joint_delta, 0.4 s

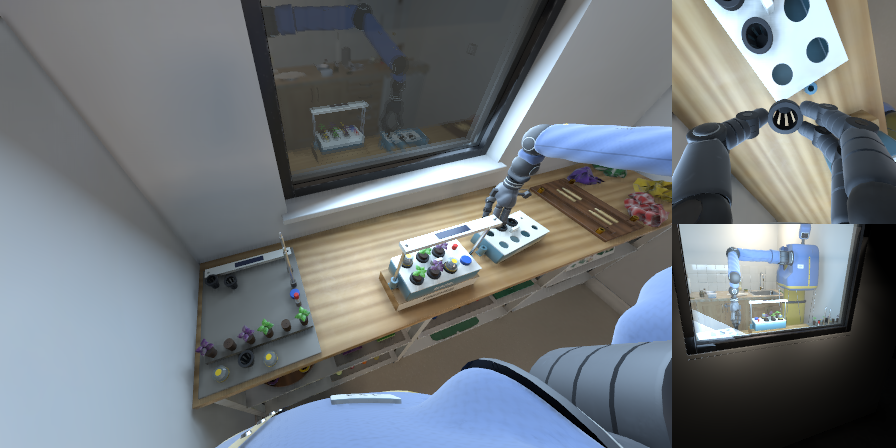R joints 102 72 -126 79 -66 8 -61, 668 -795 164, 0 1 -100, -92 39 1, 39, tips 0 -31 177, 15 30 178, -15 30 178. Torso joints 928. Base. Camera 134 -28 882, 66 -14 -74, -21 -98 -1

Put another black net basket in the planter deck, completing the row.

R455506534443505506447485t500509498i500494499m500492498 T501 B500500500
